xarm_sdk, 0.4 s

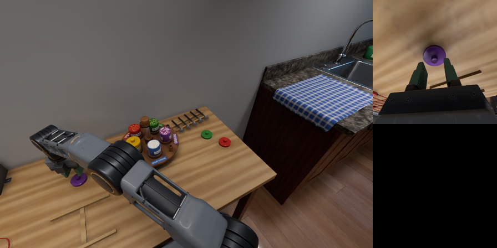R 569 350 63, 0 0 -100, -33 -95 0, 38. Base. Camera 15 128 660, 67 -34 -66, -46 -89 0
arm.set_servo_cartesian([568.8, 349.8, 62.6, 179.7, 0.1, -19.1])
arm.set_gripper_position(347)
base.move(0.0, 0.0, 0.0)

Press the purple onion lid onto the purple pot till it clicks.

arm.set_servo_cartesian([567.5, 350.9, 26.2, 179.8, 0.1, -19.1])
base.move(0.2, 0.0, 0.0)
